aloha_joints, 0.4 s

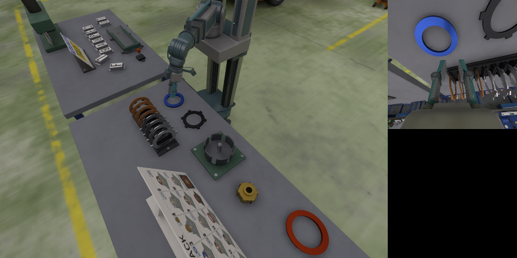R joints -37 97 55 55 -11 -85 51, 562 334 97, 27 -3 -96, 24 97 3, 27. Torso joints 599. Base. Camera 862 976 735, -33 -49 -81, -82 58 -2
[-0.649, 1.688, 0.055, 0.055, -0.193, -1.489, 0.891, 0.29, 0.599, 0.000, 0.000, 0.000]

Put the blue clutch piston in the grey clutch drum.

[-0.706, 1.600, 0.040, 0.040, -0.195, -1.381, 0.725, 0.29, 0.599, 0.000, 0.000, 0.000]
